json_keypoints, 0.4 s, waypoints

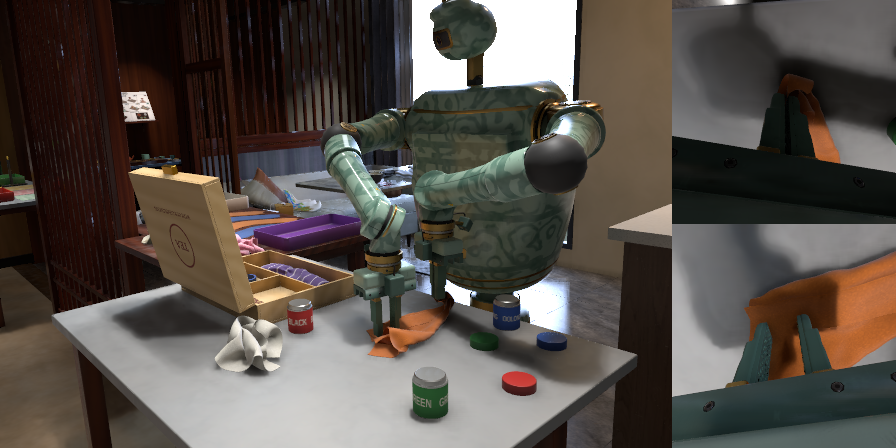R 477 97 16, -1 0 -100, -98 21 1, 27. L 323 91 47, 0 0 -100, 26 96 0, 2. Base. Camera 1170 835 437, -61 -77 -21, -78 63 -5
{"right": {"points": [478.2, 96.6, 135.6, 499.8, 91.6, 15.4, 454.2, 101.5, 15.8]}, "left": {"points": [322.2, 91.1, 167.2, 325.4, 101.7, 47.3, 319.7, 80.5, 47.2]}, "base": [0.0, 0.0, 0.000]}

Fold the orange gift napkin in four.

{"right": {"points": [478.6, 95.5, 134.1, 497.1, 91.6, 13.9, 457.4, 100.2, 14.3]}, "left": {"points": [322.3, 90.9, 167.3, 325.8, 102.6, 47.3, 319.4, 79.2, 47.3]}, "base": [-0.1, 0.0, 0.000]}
